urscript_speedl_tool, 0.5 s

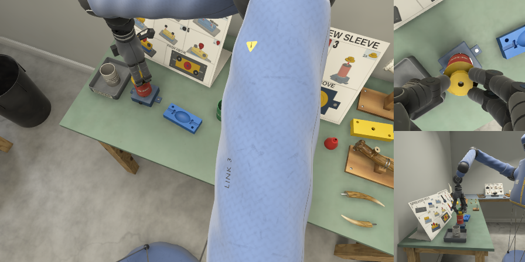R -209 759 538, -1 100 -1, 48 0 -88, 24, tips 0 -24 176, 15 22 177, -15 23 177. Base. Camera 901, -2 92 40, 100 2 0

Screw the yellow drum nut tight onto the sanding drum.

speedl(in_tool([0.000, 0.003, 0.000, 0.01, 0.00, 1.90]), a=5)
rq_move(240)
set_thumb([0.000, 0.000, 0.000])
set_index([0.000, 0.000, 0.000])
set_middle([0.000, 0.000, 0.000])
set_base([0.000, 0.000, 0.000])
